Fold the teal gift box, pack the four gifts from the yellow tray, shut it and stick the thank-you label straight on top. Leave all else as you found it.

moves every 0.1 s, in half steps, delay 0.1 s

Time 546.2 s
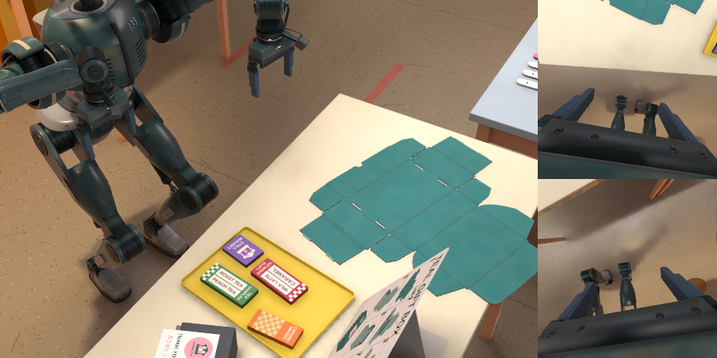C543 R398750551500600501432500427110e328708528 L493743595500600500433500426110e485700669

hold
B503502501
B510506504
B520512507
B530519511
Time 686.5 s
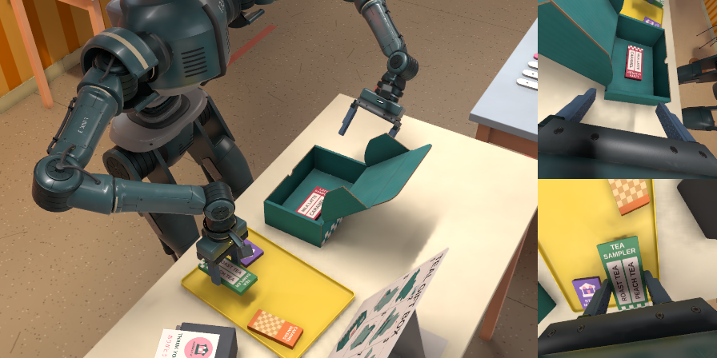C543 R465785481500600500437500422055e395707471 L547772570452573452421488561104e547708663

hold
hold
hold
R512478516500516500500
R526458534500530500500
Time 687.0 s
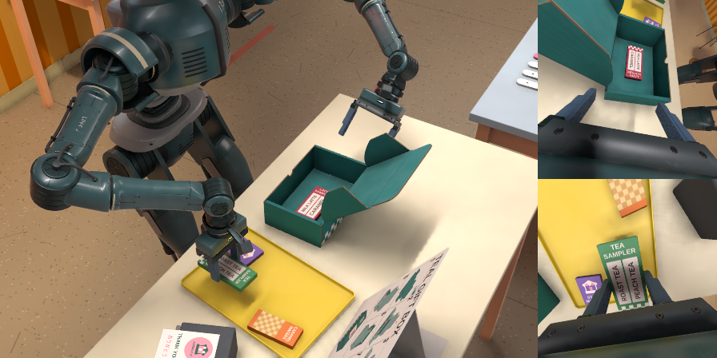C543 R465783481500600500437500422055e395706471 L547772570452573452421488561104e547708663

R535448543500536500500
R537454545500538500500
R540466550500540500500
R543480554502540500500e561496496
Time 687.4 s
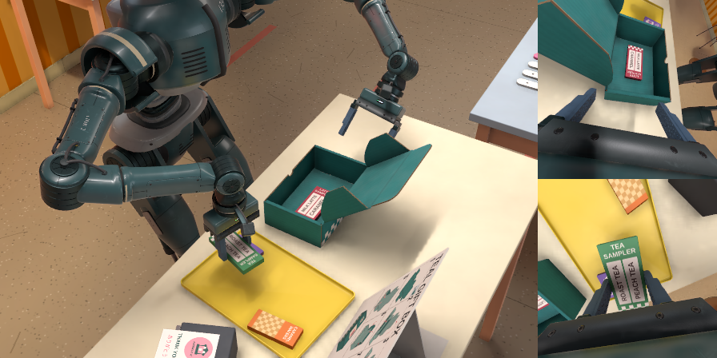C543 R472774489500600500420500440055e401705470 L547772570452573452421488561104e547708663

R545490558502538500500e565494496
R547496558500538500500e572502501
R549500561500538500500
R551498561500540498500
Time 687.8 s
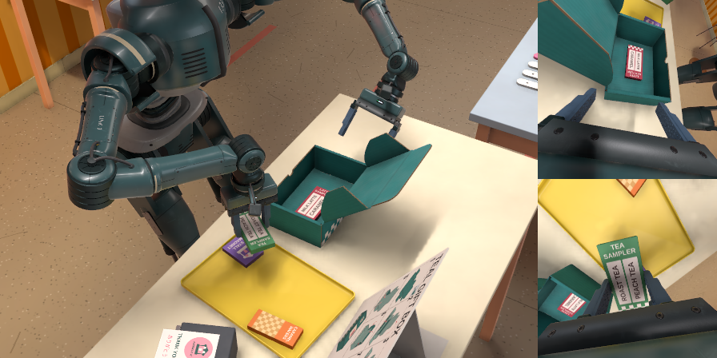C543 R481771500500600500407500464055e414705469 L547772570452573452421488561104e547708663

R549500561500540500500
R549500561502540500500
R551502561502538500500
R551502559500538498500
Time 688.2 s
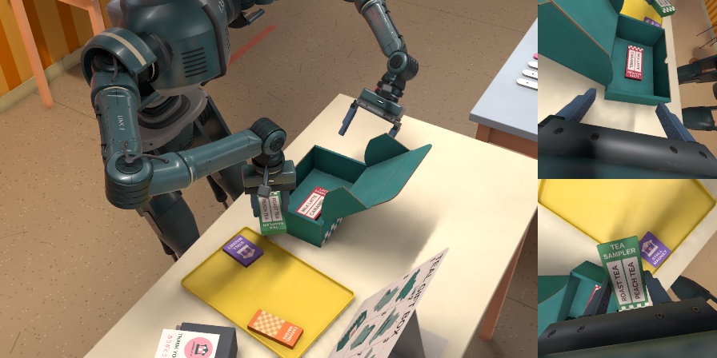C543 R491771513500600500400500492055e430707472 L547772570452573452421488561104e547708663

R551500559500538498500
R551500559500540500500e569506531
R553502557500540500500e572502537
R553502557500538500500
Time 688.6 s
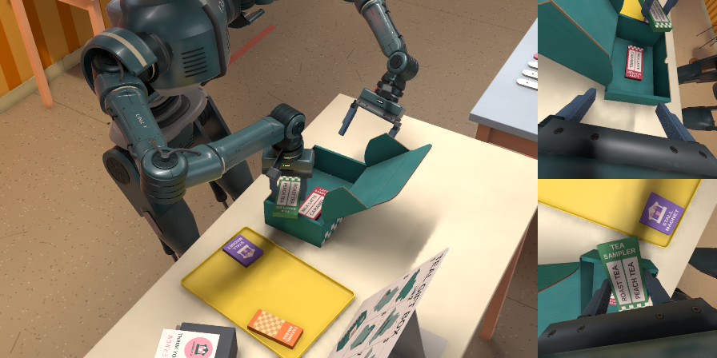C543 R502772525500600500402500520055e445710478 L547772570452573452421488561104e547708663

R553504557500538498500
R551512555502538498500
R541542546502530498500
R528574532500520500500
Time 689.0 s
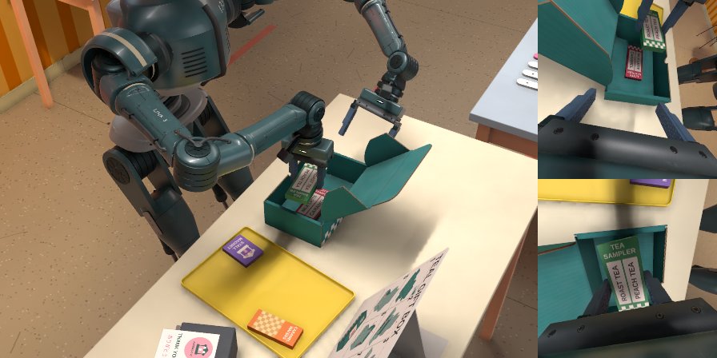C543 R513773537500600500411500546055e459711487 L547772570452573452421488561104e547708663

R514588516500510500500
R505582505
R500562500
R498542500
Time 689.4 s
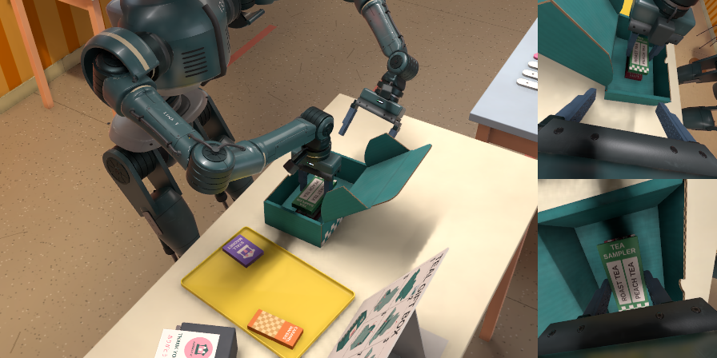C543 R517789541500600500416499554055e463720493 L547772570452573452421488561104e547708663

R500520500
R500506500500500500516
R500500500
hold
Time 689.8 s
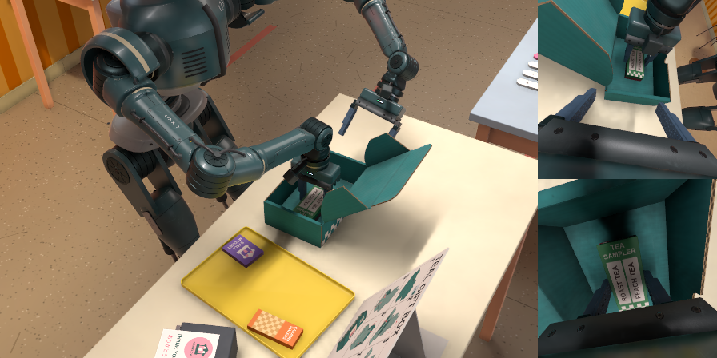C543 R517795541500600500416500554056e462723494 L547772570452573452421488561104e547708663

hold
hold
hold
R500494500
R500466500
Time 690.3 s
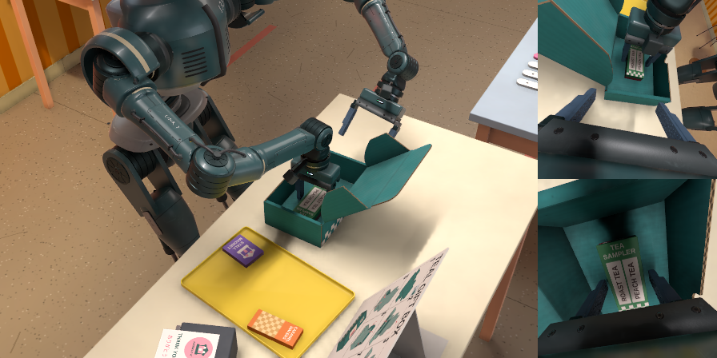C543 R517795541500600500416500554071e462723494 L547772570452573452421488561104e547708663

R500432498
R498406498
R493400493498496500497
R475424473498484500500
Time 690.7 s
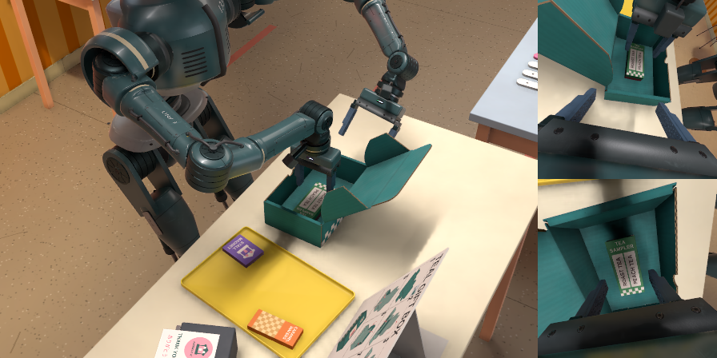C543 R517780541500600500416500554071e462717492 L547772570452573452421488561104e547708663

R456456452500472500497
R445482439500464502500
R442496436500462502497 L500500500
R444502436500462502500
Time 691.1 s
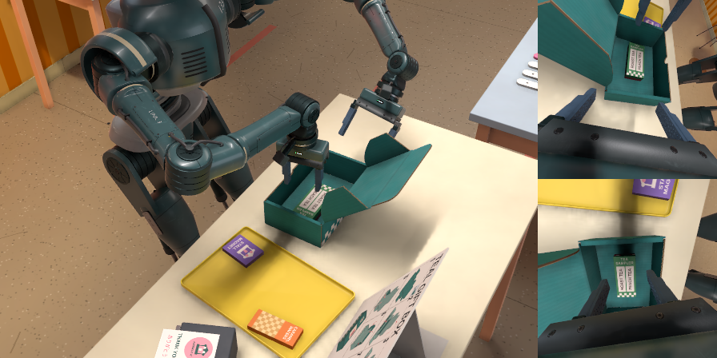C543 R508771531500600500407500535062e454710483 L547772570452573452421488561104e547708663

R446502435500462500497
R457500430500462500500
R467500427500462500500
R480500423500462502500
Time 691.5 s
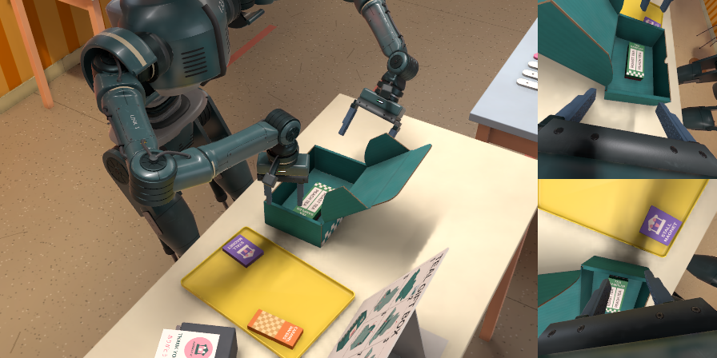C543 R497771517501600500400501509059e439709475 L547772570452573452421488561104e547708663

R490500418500462502500
R499500415498462500500
R503500414498462500500
R503500414500462500500
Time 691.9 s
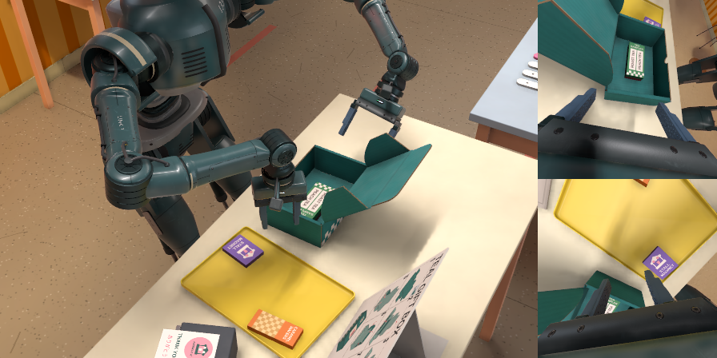C543 R495771500500600500402500481059e428707472 L547772570452573452421488561104e547708663

R503500414500462500500
R503502414498462500500
R503500414498462500500e490488497
R503500414500462500500 Le500498500
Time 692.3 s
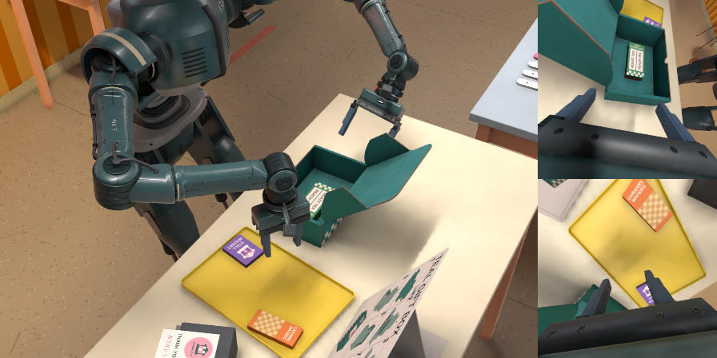C543 R496771482500600500410500456059e423706471 L547772570452573452421488561104e547708663

R503500414498462500500
R503506416498460500500
R502516420498460500500
R503528428500462500500
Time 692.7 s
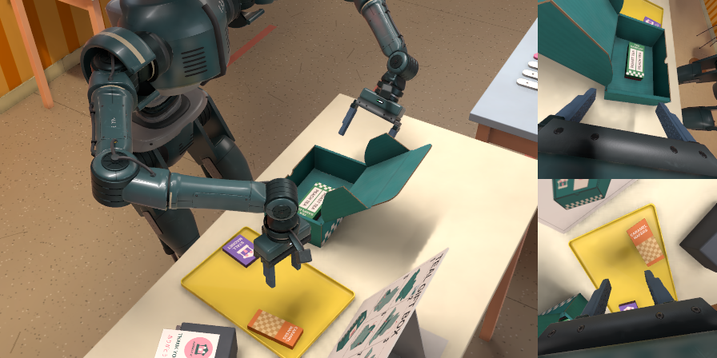C543 R496772464500600500426500433059e423704470 L547772570452573452421488561104e547708663

R502542434500462500500
R501550442498464500500
R502548452498470500500
R502530472498482500500
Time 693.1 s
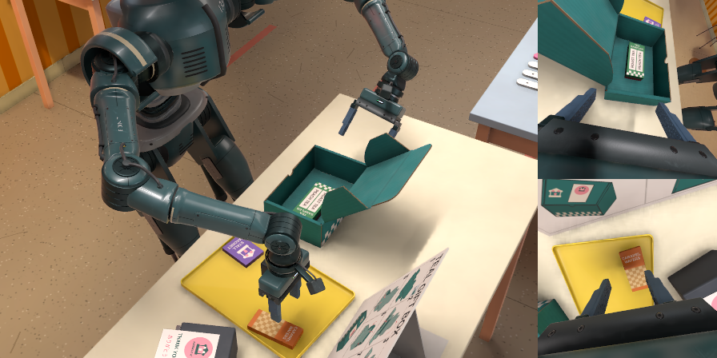C543 R497781451500600501446501416059e427708471 L547772570452573452421488561104e547708663

R501512490498492500500
hold
hold
R500522498
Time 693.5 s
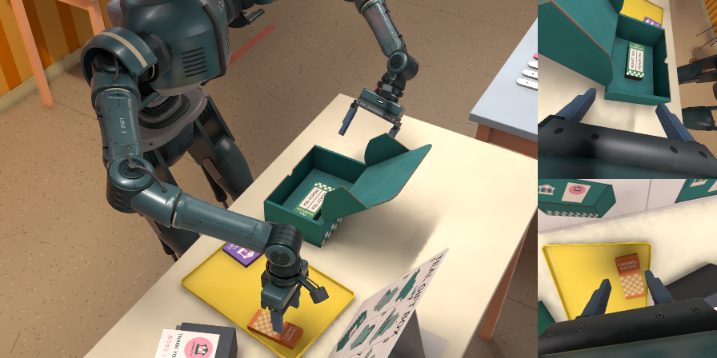C543 R497784449500600500451500413059e428710472 L547772570452573452421488561104e547708663

R501544496
R502556498
R502550498
R500542498
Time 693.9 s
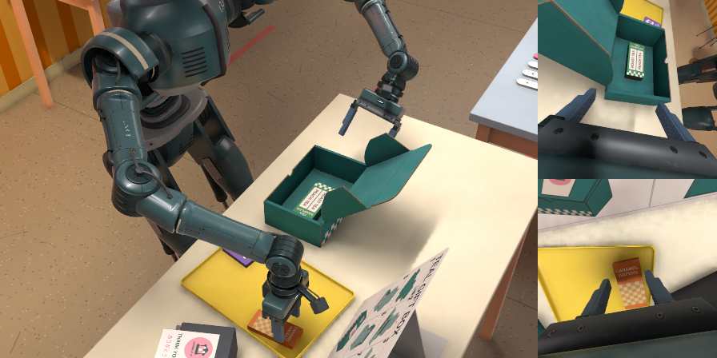C543 R497792448500600500451500413059e430713473 L547772570452573452421488561104e547708663

R500532498
R500518500
hold
hold
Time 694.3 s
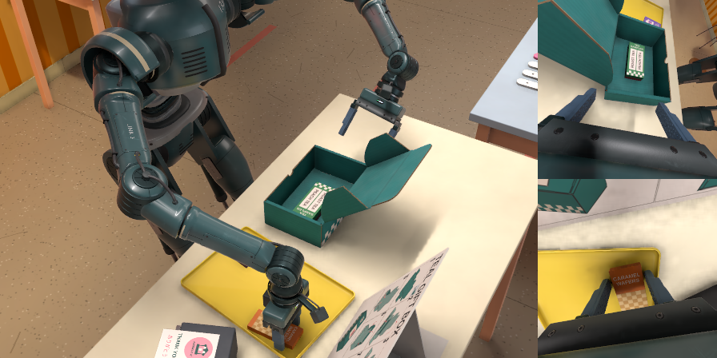C543 R497798448500600500451500413059e432717474 L547772570452573452421488561104e547708663

R500500500500500500497
hold
R500500500500500500497
hold
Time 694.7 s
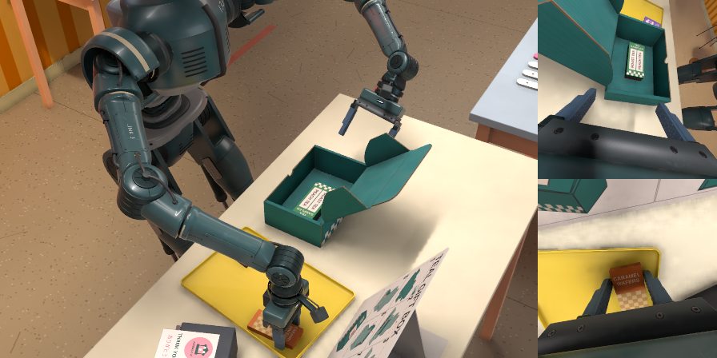C543 R497798448500600500451500413053e432717474 L547772570452573452421488561104e547708663

R500500500500500500497
hold
R500500500500500500497
hold
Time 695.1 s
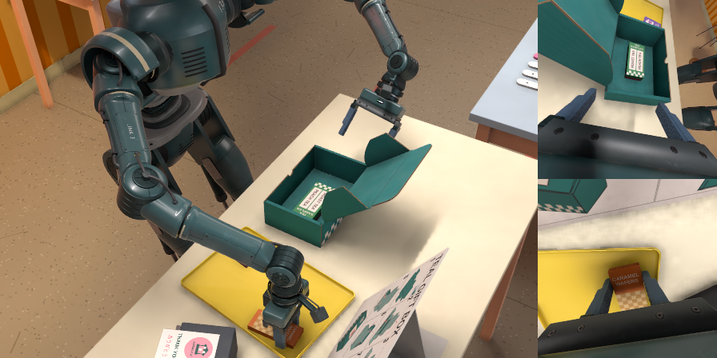C543 R497798448500600500451500413049e432717474 L547772570452573452421488561104e547708663

R500500500500500500497
hold
R500494500500500500497
R500470500500500500497
R500444500500500500497
R500432500
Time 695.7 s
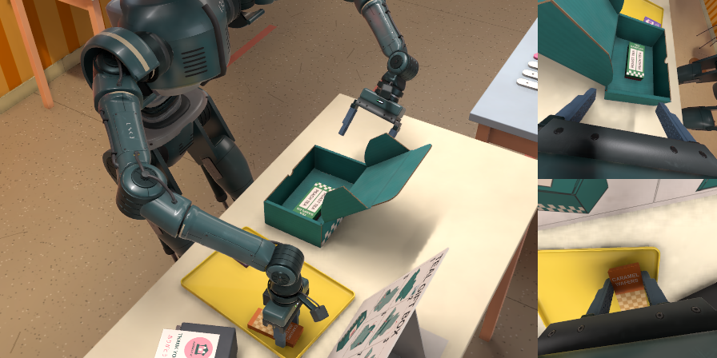C543 R497796448500600500451500413048e432716474 L547772570452573452421488561104e547708663

R500438500502500500497
R500460498
hold
hold
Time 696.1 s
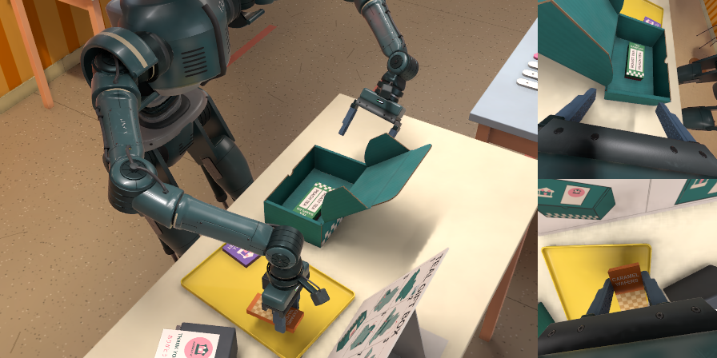C543 R497783448501600500451501413048e429710472 L547772570452573452421488561104e547708663

hold
R499476524500514500500
R498454546500528500500
R498444560498536500500
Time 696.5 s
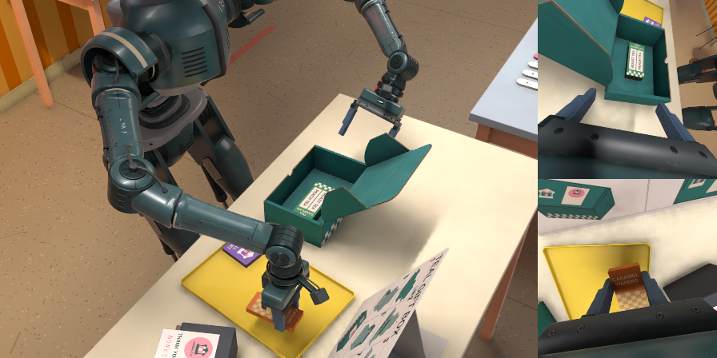C543 R497782450500600501448501415048e428710472 L547772570452573452421488561104e547708663

R498454566500538502500
R496468574502538500500
R498482580502538500500
R495492584500540500500
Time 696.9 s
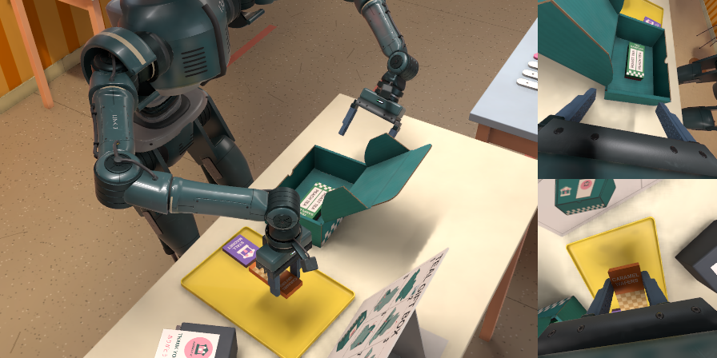C543 R497772463500600500427500431048e424706470 L547772570452573452421488561104e547708663

R497498588500540500500
R497502588502540500500
R497502588502538500500
R497500588502538500500
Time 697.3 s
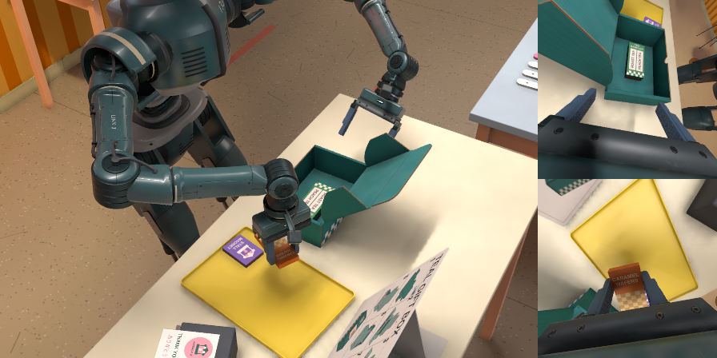C543 R496771481500600499411500454048e423706470 L547772570452573452421488561104e547708663

R497500588502538500500
R497500588502540500500
R497500588500540500500e529500506
R501500587500540500500
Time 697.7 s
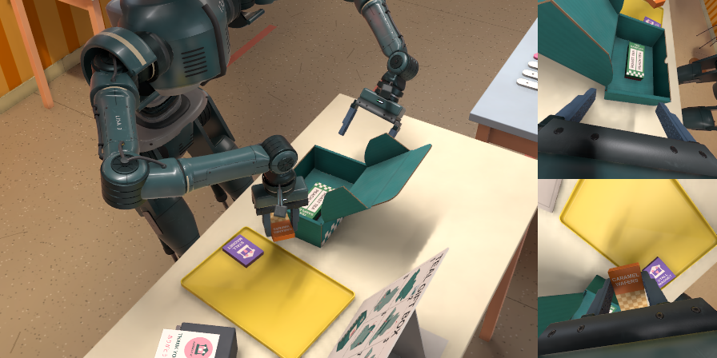C543 R496771500500600500402500480048e427707471 L547772570452573452421488561104e547708663

R506500581502538500500
R517500573502538500500
R526500566502540500500
R537502559500540500500
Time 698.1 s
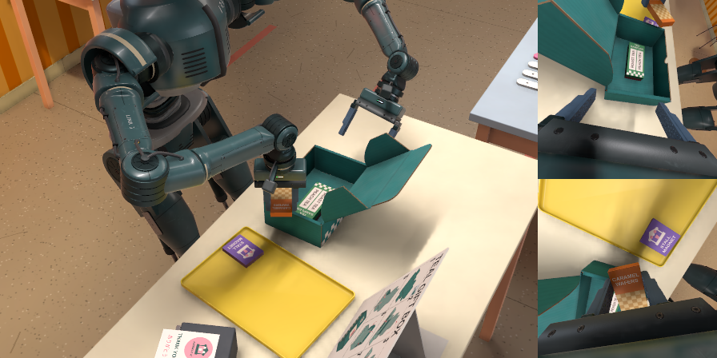C543 R497771517500600500400500508048e437708474 L547772570452573452421488561104e547708663

R543504554500538500500
R548504551500538500500
R548506549502538498500
R545528544502536498500
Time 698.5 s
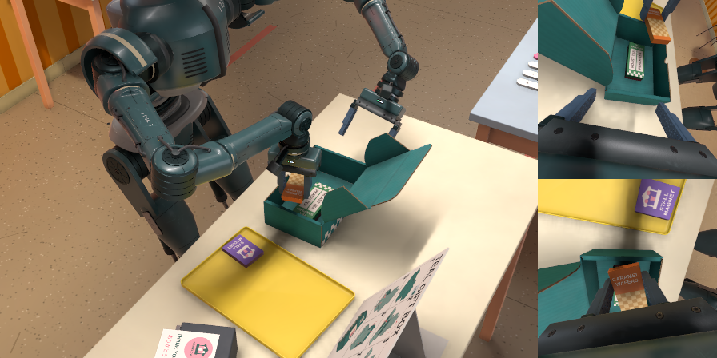C543 R506772528499600500407500536048e449710480 L547772570452573452421488561104e547708663

R538554537500530500500
R521572521500518500500
R507574507
R500562500
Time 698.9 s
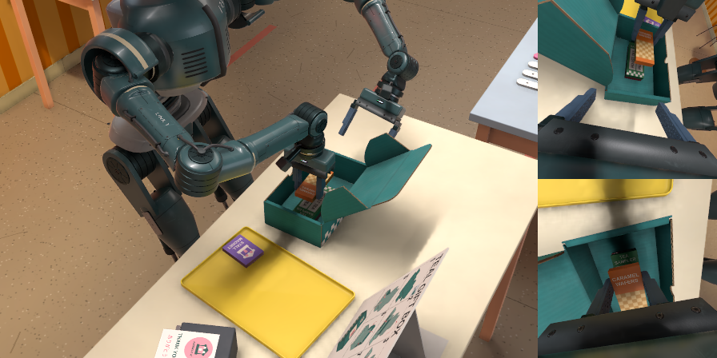C543 R513782536499600500416499554048e458716487 L547772570452573452421488561104e547708663

R500542500
R500520500
R500506500500500500516
hold
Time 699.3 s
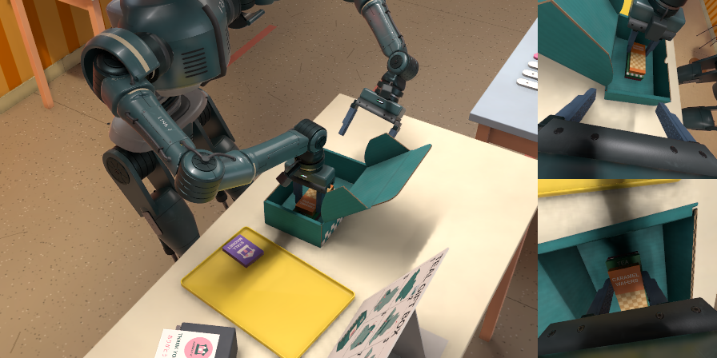C543 R513791536500600500416500555048e458721489 L547772570452573452421488561104e547708663

hold
hold
hold
hold
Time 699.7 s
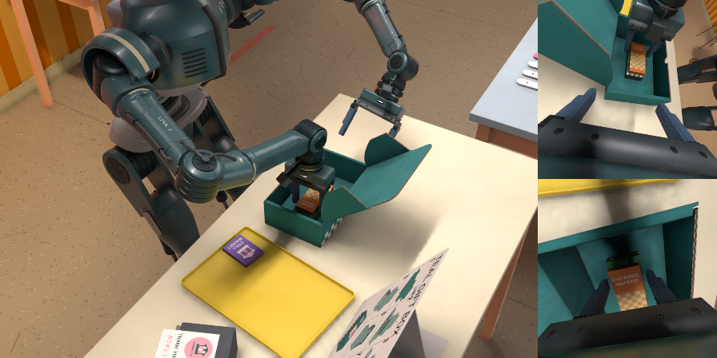C543 R513791536500600500416500555064e458721489 L547772570452573452421488561104e547708663

R500494500
R500464500
R500432498500498500509
R497414496500494500500e496450483
R487416492500488500500
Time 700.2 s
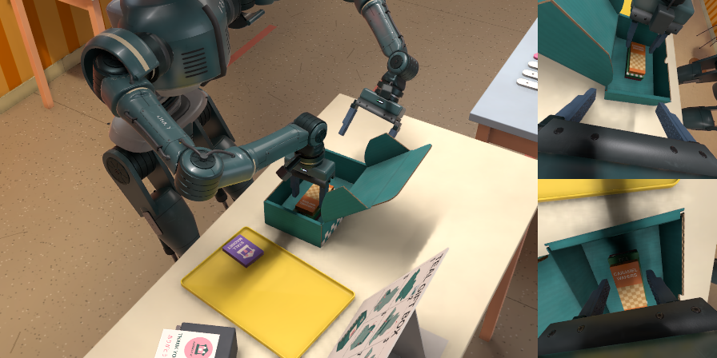C543 R513784536500600500416500554066e458718488 L547772570452573452421488561104e547708663

R476440485498478500500
R467470478500468500500
R461492475500464500500
R461498473500462500500
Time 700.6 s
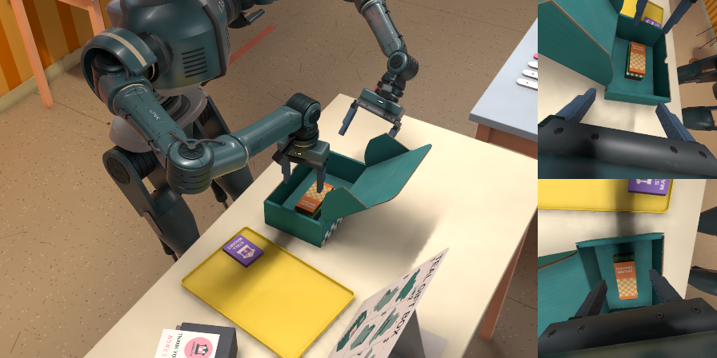C543 R509772533500600500409500541073e454710483 L547772570452573452421488561104e547708663

R461500475500462502500
R463500475500462502500
R461502475500462500500
R461502473500464500500
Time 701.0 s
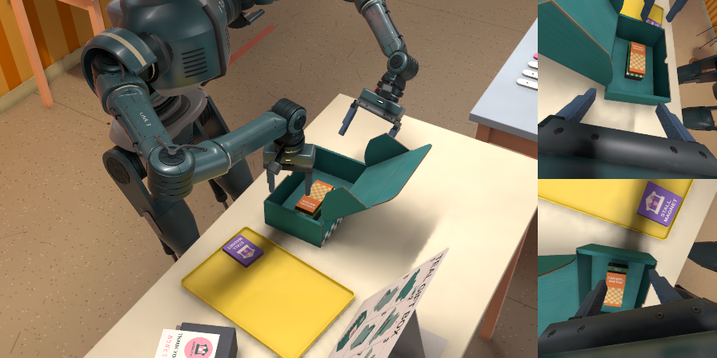C543 R501771527500600500401500515073e445709478 L547772570452573452421488561104e547708663

R461500473500464500500
R461500473500462500500
R460500469500462500500
R458500466498464502500
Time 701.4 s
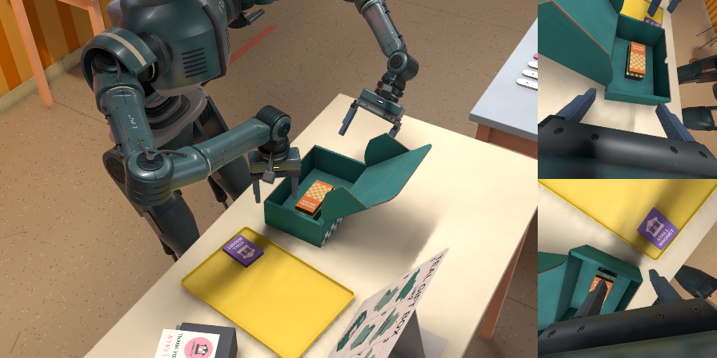C543 R492771522500600500401500488073e436708474 L547772570452573452421488561104e547708663

R456500464498464502500
R458504464500462500500
R460514467500462500500
R464526469500462500500
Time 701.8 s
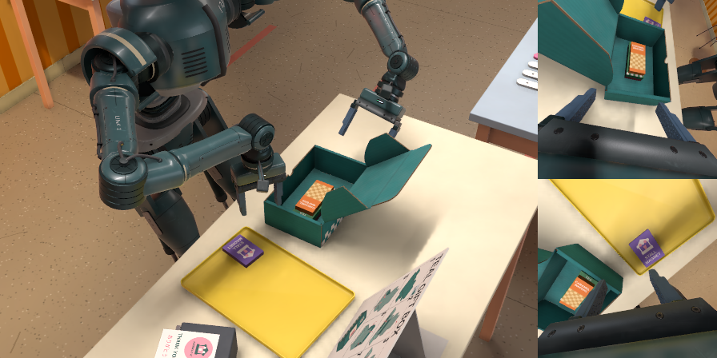C543 R484771515500600500408500462073e424707471 L547772570452573452421488561104e547708663

R467536472500462500500
R469540474500464500500
R471540476500464500500
R475536479500468500500
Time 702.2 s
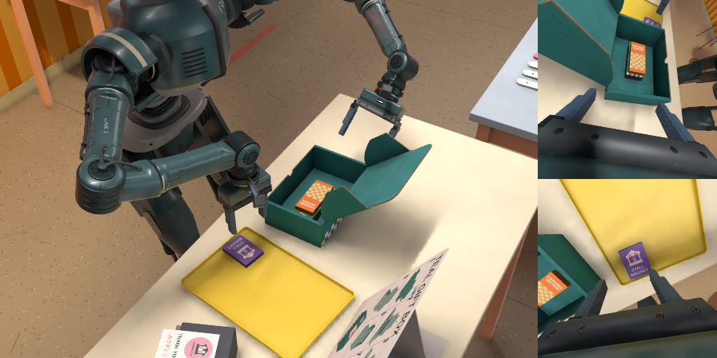C543 R476778509500600500421501438073e414708470 L547772570452573452421488561104e547708663

R484524486498480500500
hold
hold
hold
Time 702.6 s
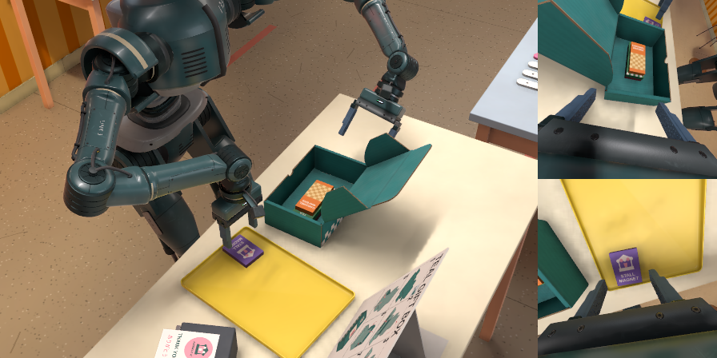C543 R473783506500600500432500427073e410709470 L547772570452573452421488561104e547708663

R500522500e508502501
R498544502
R496554503502500502500
R498550502
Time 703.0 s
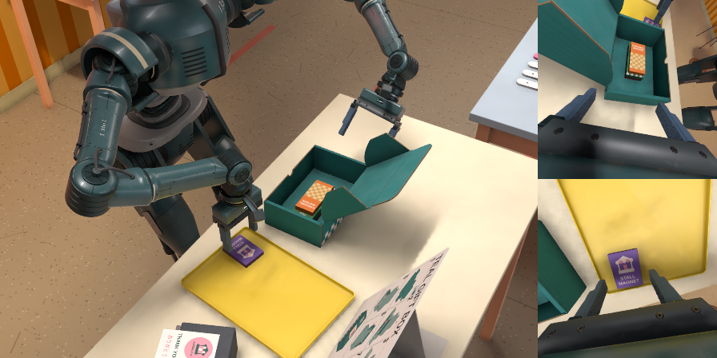C543 R472788506500600500432500427073e411710470 L547772570452573452421488561104e547708663

R500542502
R500532500
R500518500
hold
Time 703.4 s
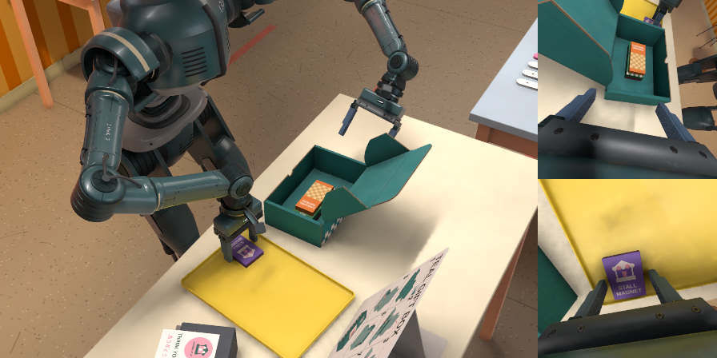C543 R472797506499600500432500427073e413714471 L547772570452573452421488561104e547708663

hold
R500500500500500498497
R500500500
R500500500500500500497
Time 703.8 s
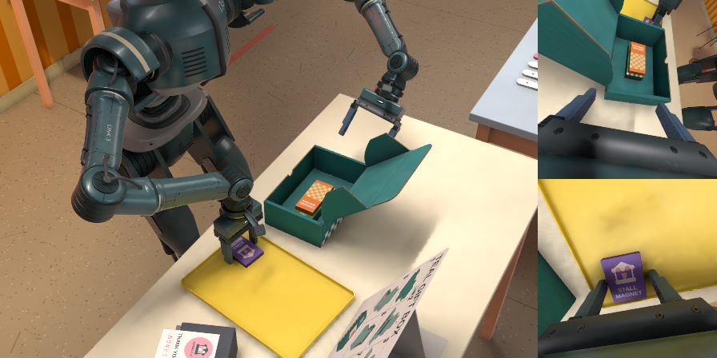C543 R472798506500600500432500427070e413714471 L547772570452573452421488561104e547708663

hold
R500498500500500500497
hold
R500500500500500500497
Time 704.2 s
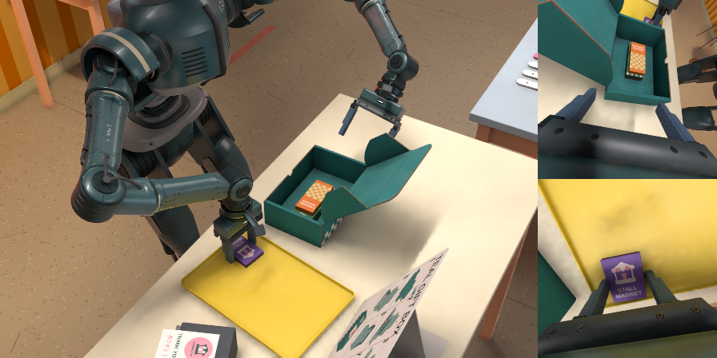C543 R472798506500600500432500427064e413714471 L547772570452573452421488561104e547708663

hold
R500500500500500500497
hold
R500500500500500500497
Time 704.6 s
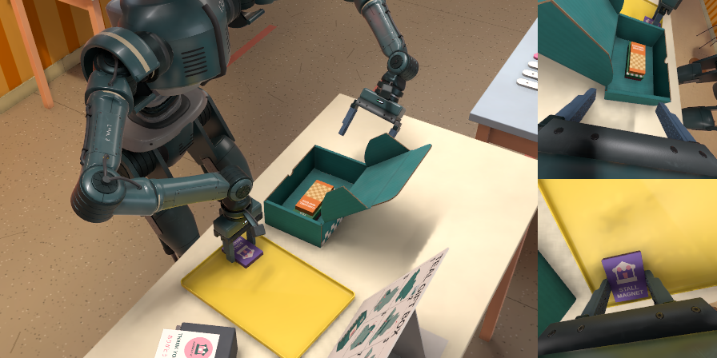C543 R472798506500600500432500427058e413714471 L547772570452573452421488561104e547708663

hold
R500496500500500500497
R500472500500500500497
R500444500
R500432500500500500497
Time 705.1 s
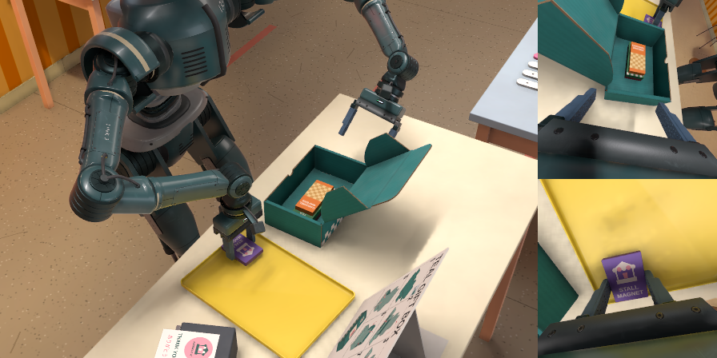C543 R472794506500600500432500427058e412714470 L547772570452573452421488561104e547708663

R500438500
R500462500
R500486500
hold
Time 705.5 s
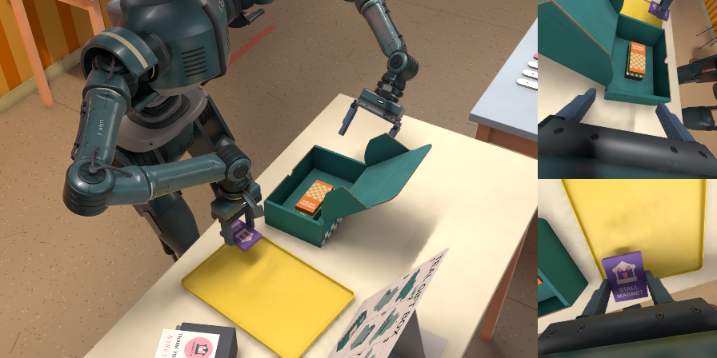C543 R472783506500600500432500427058e410709470 L547772570452573452421488561104e547708663

hold
R513482510500514500500
R526464519500530500500
R533456526500538500500e540484499
